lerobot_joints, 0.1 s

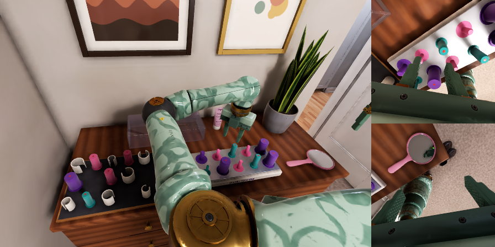R joints 100 55 -76 87 -141 140 160, 495 -356 249, 0 0 -100, 0 -100 0, 110. L joints 92 30 -83 96 128 -118 78, 480 120 150, 1 0 -100, -46 -89 -1, 43. Torso joints 389. Base. Camera -56 275 638, 77 4 -64, 10 -99 6
{"right_j1.pos": 99.9, "right_j2.pos": 54.9, "right_j3.pos": -75.6, "right_j4.pos": 87.4, "right_j5.pos": -141.4, "right_j6.pos": 139.7, "right_j7.pos": 159.5, "right_grip.pos": 100, "left_j1.pos": 92.4, "left_j2.pos": 29.7, "left_j3.pos": -83.2, "left_j4.pos": 96.0, "left_j5.pos": 127.6, "left_j6.pos": -117.6, "left_j7.pos": 78.0, "left_grip.pos": 40, "t1.pos": 388.9, "forward.pos": 0.0, "left.pos": 0.0, "turn_left.pos": 0.0}

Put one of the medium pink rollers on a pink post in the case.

{"right_j1.pos": 100.2, "right_j2.pos": 54.8, "right_j3.pos": -75.7, "right_j4.pos": 87.3, "right_j5.pos": -141.5, "right_j6.pos": 139.9, "right_j7.pos": 159.4, "right_grip.pos": 100, "left_j1.pos": 93.8, "left_j2.pos": 38.1, "left_j3.pos": -82.3, "left_j4.pos": 101.2, "left_j5.pos": 131.1, "left_j6.pos": -119.8, "left_j7.pos": 76.3, "left_grip.pos": 40, "t1.pos": 387.8, "forward.pos": 0.2, "left.pos": 0.1, "turn_left.pos": 0.0}
